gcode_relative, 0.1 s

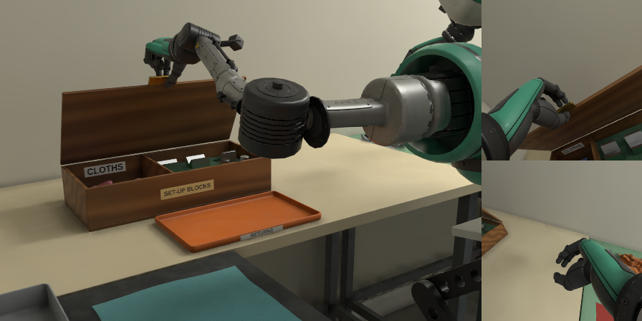R 495 -210 242, 0 51 -86, 100 0 0, 18, tips 15 31 124, 24 63 125, 6 63 125, -10 41 66, -21 39 60. L 625 449 285, 61 0 -79, -79 0 -61, 16, tips 15 -31 124, 24 -62 125, 6 -62 125, -10 -40 66, -22 -39 59. Base. Camera -514 946 434, 82 -50 -27, -52 -85 -1

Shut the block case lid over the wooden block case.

T1 G91 G1 X0.0 Y0.0 Z0.0 A0.0 B0.0 C0.0 S18.1
T2 G91 G1 X-6.9 Y0.4 Z-3.7 A0.1 B-0.8 C0.1 S15.6
